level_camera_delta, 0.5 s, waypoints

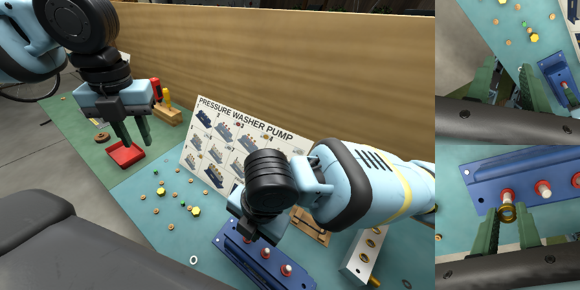R 75 410 143, 0 100 0, 77 0 -64, 22. L -173 232 266, 0 100 -1, 100 0 10, 32. Base. Camera 545, 0 68 73, 100 0 0

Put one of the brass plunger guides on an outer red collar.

R502515501500500500488 L500500500 B500500500
